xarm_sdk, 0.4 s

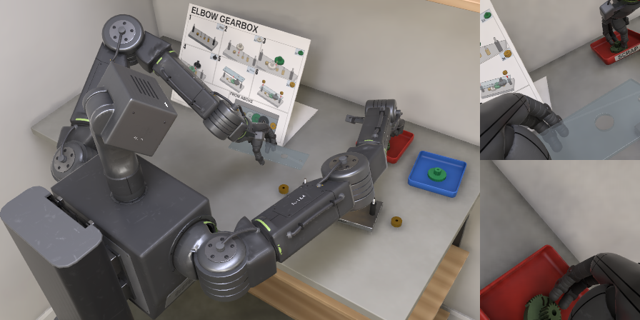R 748 -147 875, 3 -2 -100, 97 24 2, 28, tips 13 18 104, 20 59 105, 5 59 105, -8 34 54, -18 33 49. L 460 21 953, 6 -22 -97, -97 -26 0, 36, tips 13 -11 104, 20 -64 105, 5 -56 105, -9 -36 47, -18 -35 43. Base. Camera -303 -671 1909, 51 52 -69, 66 -75 -8
right.set_servo_cartesian([748.2, -146.8, 874.6, 178.6, 1.3, 103.8])
right.set_gripper_position(297)
right.move_thumb(12.9, 18.2, 104.4)
right.move_index(20.2, 58.8, 105.0)
right.move_middle(5.1, 59.2, 105.4)
right.move_ring(-8.0, 34.4, 54.3)
right.move_little(-18.2, 32.7, 49.2)
left.set_servo_cartesian([459.7, 20.6, 952.8, 179.9, -13.2, -75.1])
left.set_gripper_position(379)
left.move_thumb(12.7, -11.2, 104.3)
left.move_index(20.0, -63.8, 104.7)
left.move_middle(5.2, -55.5, 104.9)
left.move_ring(-8.9, -35.7, 47.3)
left.move_little(-18.3, -35.0, 43.1)
base.move(0.0, 0.0, 0.0)

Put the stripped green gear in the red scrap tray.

right.set_servo_cartesian([747.9, -149.4, 892.8, 178.7, 1.3, 103.6])
right.set_gripper_position(291)
right.move_thumb(12.7, 18.5, 104.4)
right.move_index(20.2, 59.0, 105.0)
right.move_middle(5.0, 59.3, 105.3)
right.move_ring(-8.0, 33.4, 55.3)
right.move_little(-18.1, 32.7, 49.9)
left.set_servo_cartesian([459.9, 20.6, 952.9, 179.9, -13.2, -75.1])
left.set_gripper_position(221)
left.move_thumb(13.7, -22.9, 103.3)
left.move_index(19.6, -59.0, 104.1)
left.move_middle(5.4, -49.6, 103.2)
left.move_ring(-9.0, -35.8, 47.0)
left.move_little(-18.0, -35.0, 43.2)
base.move(0.1, 0.0, 0.0)
